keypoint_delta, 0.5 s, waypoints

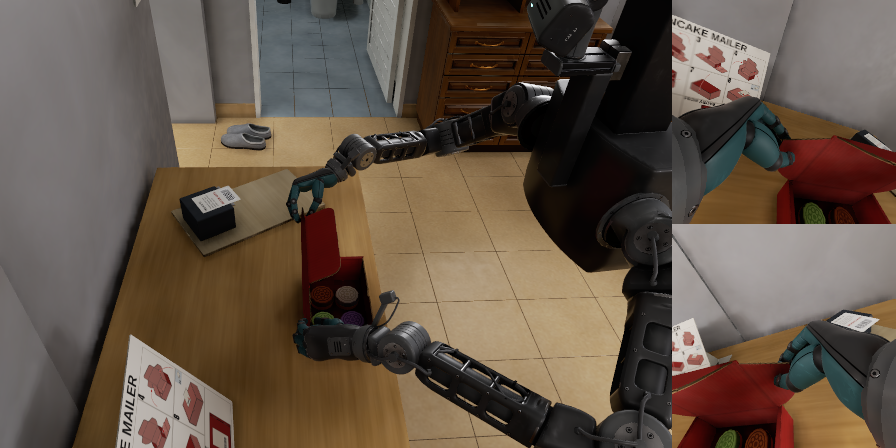R -47 837 977, -16 58 -80, -98 -4 17, 6, tips 15 34 125, 21 56 126, 4 54 126, -13 56 122. L -12 834 650, -32 58 75, 93 4 36, 11, tips 16 -32 124, 21 -58 126, 4 -56 126, -13 -57 122. Base. Camera 1017, 3 66 75, 100 -5 0

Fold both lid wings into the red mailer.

R543502489456497508471498513t504529488i499483493m501491496r501495497 L540502519455500482478501483t499492500i500508500m500501499r500506500 B500500500
